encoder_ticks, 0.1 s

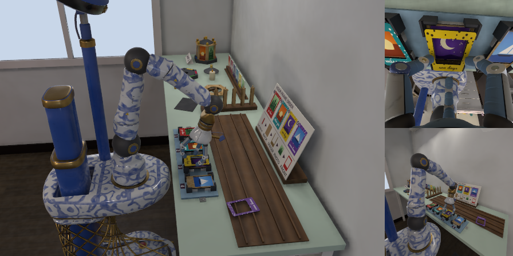R joints -33 7 -37 123 4 70 111, 332 7 58, -32 0 -95, -43 -89 15, 61, tips 0 -41 147, 34 24 146, -28 16 144. Torso joints 439. Base. Camera 206 -1128 895, 9 85 -52, 99 -11 0
1669,2124,1626,3452,2090,2841,3306,61,0,-41,147,34,24,146,-28,16,144,439,0,0,2048

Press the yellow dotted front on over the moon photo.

1674,2135,1627,3453,2099,2837,3296,46,0,-35,146,27,16,145,-27,16,144,439,0,0,2048
